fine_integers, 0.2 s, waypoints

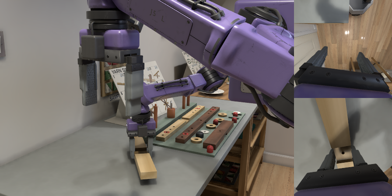R 440 38 39, 0 0 -100, -81 -59 0, 50. L 261 500 354, 0 0 -100, -98 21 0, 94. Base. Camera -24 935 490, 43 -87 -24, -90 -44 0
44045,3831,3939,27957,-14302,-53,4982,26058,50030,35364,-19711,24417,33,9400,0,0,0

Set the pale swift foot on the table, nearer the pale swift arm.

44475,3527,3939,28258,-13701,-32,3980,26024,49983,35401,-19648,24491,20,9400,5,0,6
